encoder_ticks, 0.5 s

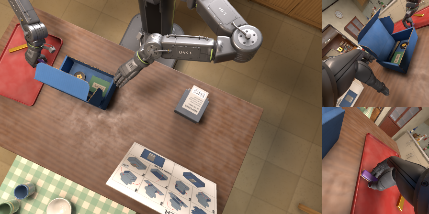R joints 93 63 -117 111 42 -60 89, 525 -313 18, -1 0 -100, 93 -36 -1, 16, tips 12 22 105, 20 50 106, 5 51 106, -9 34 55, -18 33 50. L joints 110 63 -109 138 56 -48 57, 440 118 176, 17 -12 -98, -81 55 -21, 81, tips 13 11 103, 18 -88 104, 4 -89 105, -10 -90 102, -24 -87 86. Torso joints 657. Base. Camera 607 341 1047, -12 -5 -99, -41 91 1
3107,2765,718,3308,2525,1366,3060,16,12,22,105,20,50,106,5,51,106,-9,34,55,-18,33,50,3300,2764,805,3620,2681,1500,2694,81,13,11,103,18,-88,104,4,-89,105,-10,-90,102,-24,-87,86,657,0,0,2048

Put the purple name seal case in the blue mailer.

3159,2779,712,3336,2555,1341,3041,0,16,53,92,18,36,99,4,38,99,-9,34,51,-17,33,47,3301,2765,805,3622,2680,1499,2695,81,13,10,104,18,-90,104,4,-89,106,-10,-90,102,-24,-87,86,657,0,0,2048
